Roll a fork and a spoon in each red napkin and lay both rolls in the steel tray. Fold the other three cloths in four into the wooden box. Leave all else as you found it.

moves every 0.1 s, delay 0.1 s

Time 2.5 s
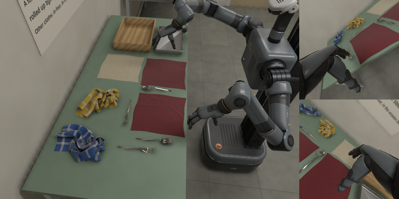C547 R521687532500600501400500509096t517487622i529606624m506607625r482607621e596661600 L561705406501600500600499492096t517513622i529394623m506393625r482393621e649717391

hold
R500498500 L500498500
R500492500e500492500 L500492500e500492500
R500483500e500483500 L500484500e500483500
R501476500e500478500 L501477500e499478500
R501474500e500477499 L501474500e498477499
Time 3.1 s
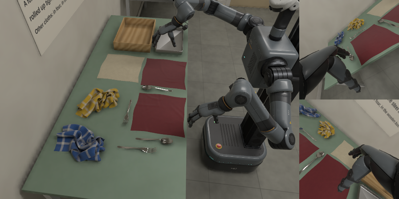C547 R521682532500600501400500509096t517487622i529606624m506607625r482607621e596657600 L561700406501600501600499492096t517513622i529394623m506393625r482393621e649714390

R500476500e500478499 L500475500e498477499
R500480500e500479500 L500479500e500479500
R500481500e500480500 L500480500e501480500
R500480501e500480500 L500480500e500480500
R500480501e500480500 L500480500e500480500
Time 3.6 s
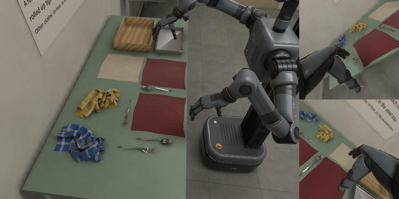C547 R521670532500600501400500509096t517487622i529606624m506607625r482607621e596645600 L561687406501600501600499492096t517513622i529394623m506393625r482393621e648702390

R500480500e500480500 L500481500e501480500
R500485500e500482501 L500485500e503482501
R500492500e500489501 L500492500e503489502
hold
hold
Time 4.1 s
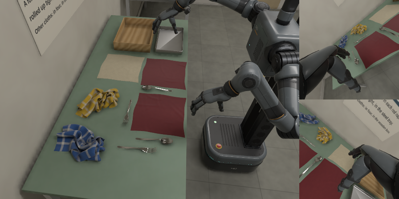C547 R521662532500600501400500509096t517487622i529606624m506607625r482607621e596636600 L561680406501600501600499492096t517513622i529394623m506393625r482393621e649692391

hold
hold
hold
B505500506
B515500521
R498501499 L499500500 B528501540
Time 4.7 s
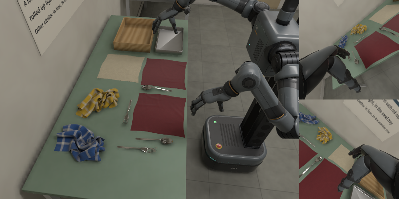C547 R520662531500600500400500508096t517487622i529606624m506607625r482607621e591636599 L561679405501600500600499493096t517513622i529394623m506393625r482393621e649692390

L497502498 B539502555
R495503496 B545503562
B546503562
B542502557
B534502545
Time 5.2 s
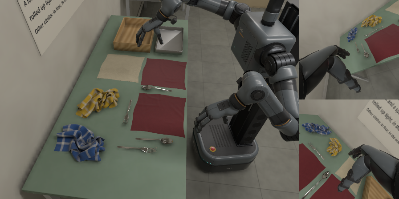C547 R496663496501600501401501486096t517487622i529606623m506607625r482607621e550636577 L563680382501600501599499514096t517513622i529394623m506393625r482393621e652692387

B523501530
R503498502 B510500512
R503498504 L501498503
hold
hold
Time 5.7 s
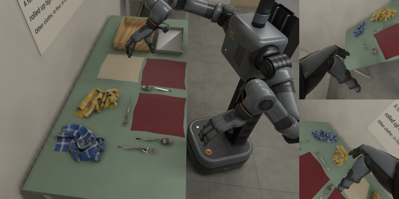C547 R489662484500600501402500479096t517487622i529606623m506607625r482607621e541636571 L564680375501600501598499521096t517513622i529394623m506393625r482393621e653692386

L499501499
R498501498
hold
hold
hold
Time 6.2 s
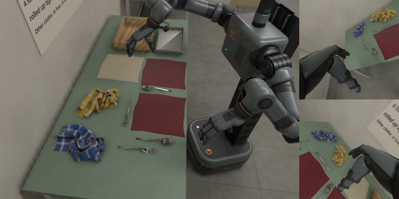C547 R489662484500600501402500479096t517487622i529606623m506607625r482607621e541636571 L564680375501600501598499521096t517513622i529394623m506393625r482393621e653692386

hold
hold
Rr500499500
Rr502480501
Rr504449488
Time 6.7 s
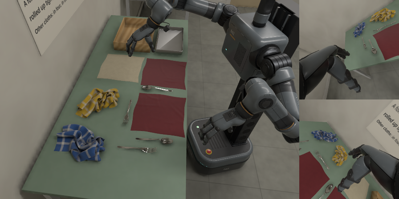C547 R489662484500600501402500479096t517487622i529606623m506607625r482605621e541636571 L564680375501600501598499521096t517513622i529394623m506393625r482393621e653692386

Rr505439458
Rr503460449
Rr500487463
hold
Rr500500495
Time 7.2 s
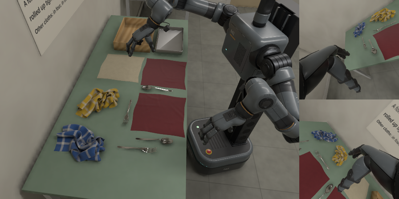C547 R489662484500600501402500479096t517487622i529606623m506607625r487540572e541636571 L564680375501600501598499521096t517513622i529394623m506393625r482393621e653692386

hold
Lr500502500
Lr502520501
Lr504551488
Lr505561459
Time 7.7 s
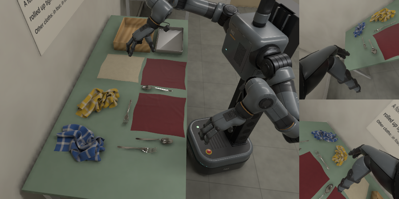C547 R489662484500600501402500479096t517487622i529606623m506607625r487540567e541636571 L564680375501600501598499521096t517513622i529394623m506393625r484420620e653692386

Lr503541450
hold
hold
Lr500500494
Lr500499496
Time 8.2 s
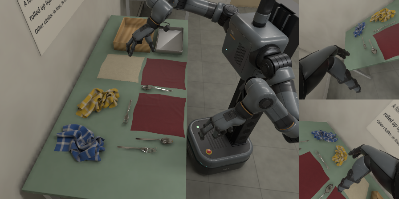C547 R489662484500600501402500479096t517487622i529606623m506607625r487540567e541636571 L564680375501600501598499521096t517513622i529394623m506393625r487461571e653692386

R501501499499500499500 Lr500499497
R503503498498500498500
R506506495495500496500
R510510493493501493500e500504503
R513512491490502489500e501503505
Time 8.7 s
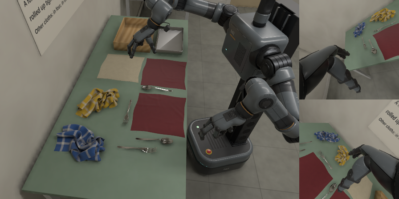C547 R492665482507600494402505479096t517487622i529606623m506607625r487540567e541637572 L564680375501600501598499521096t517513622i529394623m506393625r487460567e653692386

R517513488487502487500e501507507
R520514486485503484500e500512506
R523513485483505481500e501512508
R526511484482507477500e502512510
R527508483480509474500e502515510
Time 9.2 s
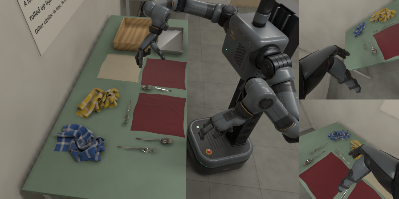C547 R505671473536587465407531482096t517487622i529606623m506607625r487540567e541642576 L564680375501600501598499521096t517513622i529394623m506393625r487460567e653692386

R526503483479511471500e503517512
R524499484478513467500e504516512
R520493485477516463500e504517513
R514485486477519460500e505518513 Le499500500
R507476486476520458500e505517511
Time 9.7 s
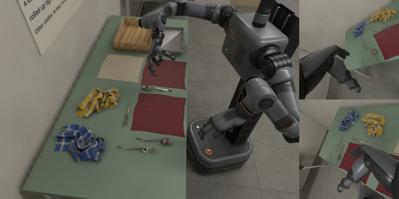C547 R518667462559532425437575483096t517487622i529606623m506607625r487540567e543651582 L564680375501600501598499521096t517513622i529394623m506393625r487460567e653692386

R501464485473521456500e506519511
R492451486470522454500e505519508
R483441490469522453500e505519506
R473438497469523451500e505518505
R464445506469523447500e504520502
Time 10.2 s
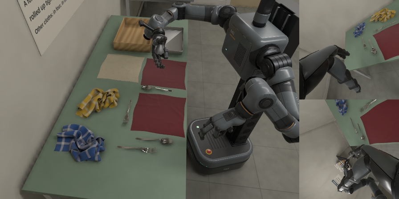C547 R510637456513450414499587450096t517487622i529606623m506607625r487540567e545660585 L564680375501600501598499521096t517513622i529394623m506393625r487460567e653692386

R457461515472522444500e505520503
R453481521475520442500e505518503
R452503524479519440500
R456525525483518439500
R464541524486516440500e507520502
